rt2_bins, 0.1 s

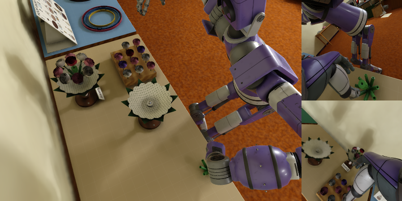R 385 -244 414, 0 0 -100, 86 51 0, 96, tips 15 -12 123, 21 106 124, 4 106 125, -13 107 122. L 242 375 142, 0 0 -100, 41 91 0, 50, tips 15 -14 124, 24 -79 126, 6 -79 125, -10 -40 66. Base. Camera 531 625 984, -9 -55 -83, -99 15 0

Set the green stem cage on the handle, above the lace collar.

0 128 128 128 128 128 128 0 128 128 128 128 128 128 128 128 128 128 128 128 127 129 127 128 128 128 120 128 128 128 128 128 128 128 128 128 128 128 128 128 128 128
